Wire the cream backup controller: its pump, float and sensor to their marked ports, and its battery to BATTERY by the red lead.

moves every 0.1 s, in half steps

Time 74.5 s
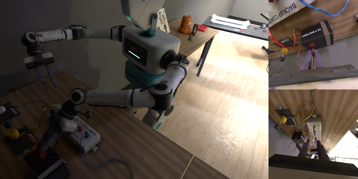C539 R404642414545571446578499563032e413606514 L419657339443571458559500419015e531600363

L500520500
L500524500
L502530501
L502540501
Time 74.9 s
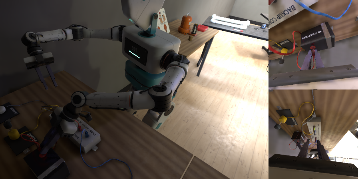C539 R404641414545571446578499563032e413606514 L419661339443570458559499419015e531602363

L503540502503500495500
L505546503
L505542503
L507534504506500494500
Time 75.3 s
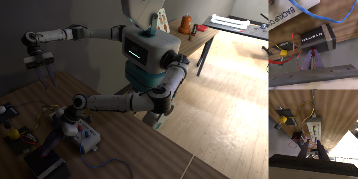C539 R404641415545571446578499563032e413606514 L419664339442570458559499419015e531604363

R498502499 L505528503
L503518502504500493500
L502506501503500495500
L500496500502500497500
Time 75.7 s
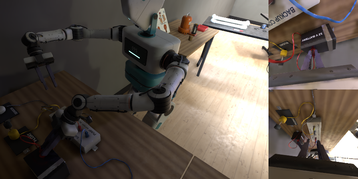C539 R404642414545571446578499563032e413607514 L419664339443571458559500419015e531604363

L500494500
hold
hold
L500492500499500502517
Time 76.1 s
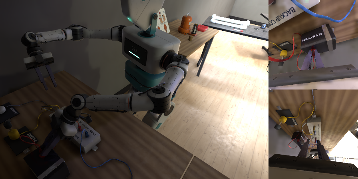C539 R404642414545571446578499563032e413607514 L419664339443572459559500419015e531603363

hold
hold
hold
hold
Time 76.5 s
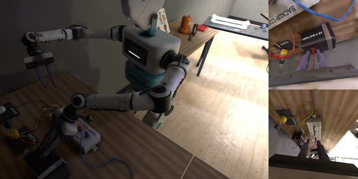C539 R404641414545571446578499563032e413606514 L419663339443571459559500419032e531603363

hold
L508490506
L521462516
L530434523
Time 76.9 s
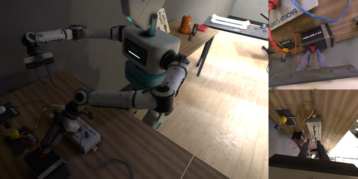C539 R404642414545571446578499563032e413607514 L422657342443571459559500419032e534601362

L539422524
L543416522
L545412518
L545414516
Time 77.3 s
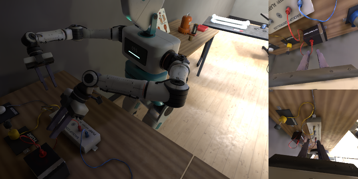C539 R404642414545571446578499563032e413607514 L431638346443570458559500419032e543592360

L543416514e535456502
L540422512
L537432510
L526454505
